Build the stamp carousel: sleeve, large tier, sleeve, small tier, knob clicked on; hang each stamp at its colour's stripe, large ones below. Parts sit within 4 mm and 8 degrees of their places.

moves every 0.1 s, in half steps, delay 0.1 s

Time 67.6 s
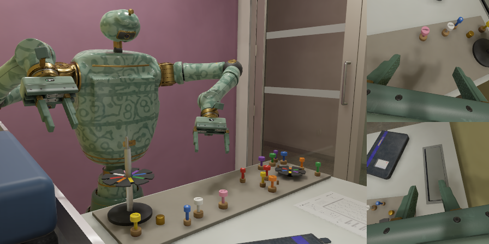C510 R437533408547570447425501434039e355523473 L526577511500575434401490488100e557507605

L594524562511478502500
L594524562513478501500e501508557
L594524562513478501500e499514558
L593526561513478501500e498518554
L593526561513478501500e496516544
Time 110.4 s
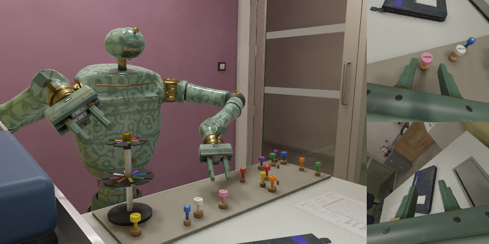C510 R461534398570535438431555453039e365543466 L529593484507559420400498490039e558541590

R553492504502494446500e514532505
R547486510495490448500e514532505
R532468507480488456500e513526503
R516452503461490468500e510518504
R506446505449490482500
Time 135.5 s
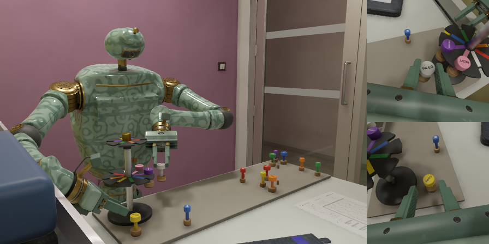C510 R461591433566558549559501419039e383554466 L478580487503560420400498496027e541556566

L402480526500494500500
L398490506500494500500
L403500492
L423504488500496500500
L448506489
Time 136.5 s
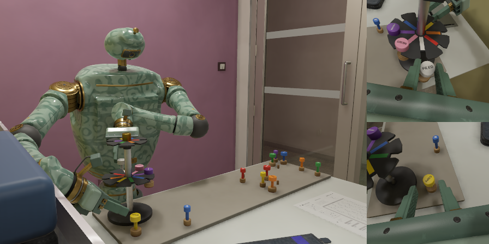C510 R461591433566558548559501419039e383554466 L448578488507560420401498490027e513561546

R516514515 L511502472503500500500
R522520517 L514504469
R524520518 L512506471
R522520517 L511506472
R519518514 L510504477
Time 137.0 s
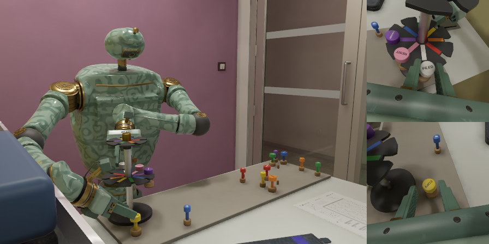C510 R466596437566558549559501419039e385556467 L451579481507561421401498490027e515558546

R515514513 L506502487
R512508511 L501502496
R506504505 L499502501
hold
hold
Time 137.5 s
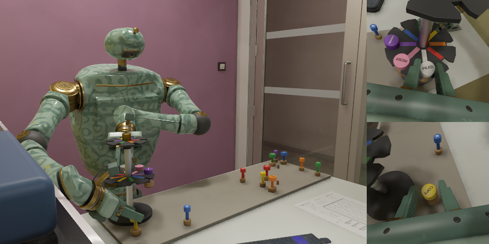C510 R469599439566558549559501419039e387559468 L452580478507561421401498490027e516558546

R499498501500500500484 L499500501500500500509
hold
hold
hold
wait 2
R497482500 L497484521
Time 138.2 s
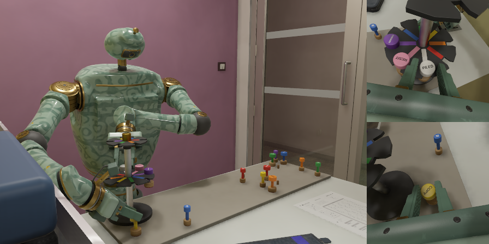C510 R469599439566558549559501419026e387559468 L452580478507561421401498490036e516558546

R493464499 L501472541500500500505
R480444493 L534476552500496500500
R467434486 L570488554500492500500
R458430487 L596500548500490500500
R453432496 L606510540501490499500
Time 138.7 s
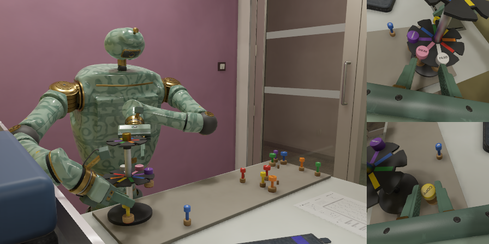C510 R464587437566558548559501419026e382554466 L462576490509561421401498487041e523558550

R448446513 L608516537501490499500
R448464529 L608516537500490500500
R458482532 L608514537499490499500
R473492527 L608514537499490499500
R487498518 L607516536500490500500
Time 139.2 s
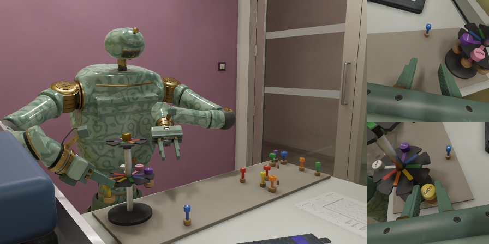C510 R451576442566558548559501419026e366550467 L491580500516560422402498478041e544558572

L606514538500490500500
L604514542500490500500
L602514545500490500500
L601514549500490500500
L600512554499490499500
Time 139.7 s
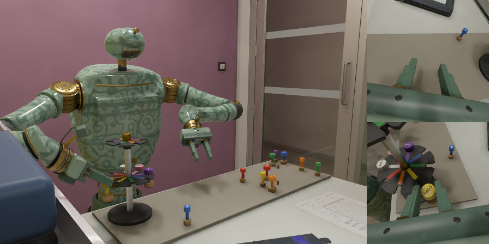C510 R450576443565558549559501419026e363550468 L520584511523560424405498470041e557553601

L597514557499490499500
L596514558500490500500
L597514559500492500500
L597514559500492500500
L596514558500490500500
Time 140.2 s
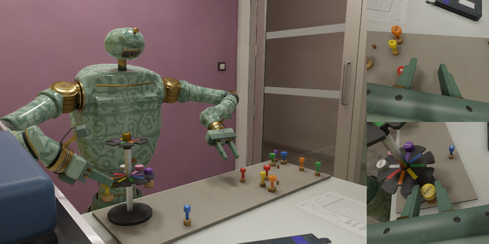C510 R450576443565558549559501419026e364550468 L547588526530560425408498462041e558544631

L594514560500490500500
L594514560499490499500
L590512556499490499500
L572510545500492500500
L550506531
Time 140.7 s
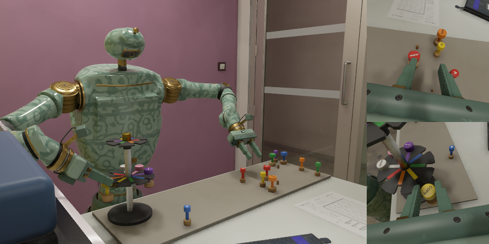C510 R450576443565558549559501419026e364550468 L572592541537559428411498453041e552535648

L525502517
L506500505500498500500
hold
hold
hold
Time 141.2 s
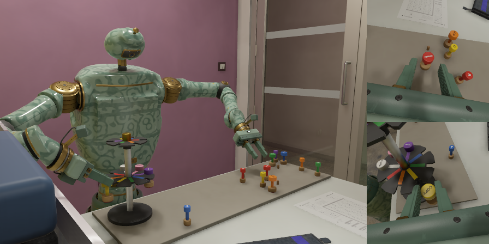C510 R450576443565558549559501419026e364550468 L577593544538559429412498452041e551533651

hold
hold
L499500499
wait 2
L499498501
hold
R503500508 L501502496
R508502521 L506510487
